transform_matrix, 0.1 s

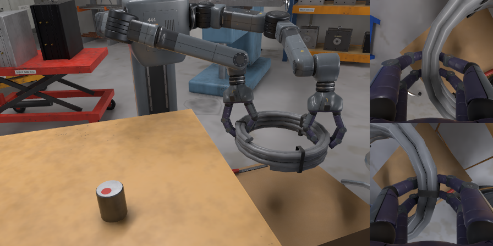R 639 145 694, 30 -4 -95, -61 -78 -16, 24, tips 22 -24 175, 22 19 174, -22 24 176, -22 -22 175. L 819 374 693, 26 -7 -96, -60 -79 -10, 25, tips 22 19 174, 22 -24 175, -22 -18 174, -22 25 175. Camera 1567 -372 1276, -85 27 -46, 33 94 -4
right matrix: 0.734 -0.608 0.303 0.639 -0.627 -0.778 -0.045 0.145 0.263 -0.157 -0.952 0.694; gripper: 0.024; thumb: 0.022 -0.024 0.175; index: 0.022 0.019 0.174; middle: -0.022 0.024 0.176; ring: -0.022 -0.022 0.175
left matrix: 0.755 -0.602 0.258 0.819 -0.607 -0.791 -0.069 0.374 0.246 -0.105 -0.964 0.693; gripper: 0.025; thumb: 0.022 0.019 0.174; index: 0.022 -0.024 0.175; middle: -0.022 -0.018 0.174; ring: -0.022 0.025 0.175

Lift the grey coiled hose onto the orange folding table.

right matrix: 0.732 -0.608 0.306 0.639 -0.628 -0.777 -0.042 0.135 0.264 -0.161 -0.951 0.748; gripper: 0.009; thumb: 0.022 0.005 0.162; index: 0.022 -0.015 0.156; middle: -0.022 -0.017 0.154; ring: -0.022 0.016 0.155
left matrix: 0.752 -0.606 0.261 0.818 -0.612 -0.788 -0.066 0.366 0.245 -0.110 -0.963 0.749; gripper: 0.010; thumb: 0.022 -0.003 0.163; index: 0.022 0.017 0.154; middle: -0.022 0.017 0.155; ring: -0.022 -0.017 0.154
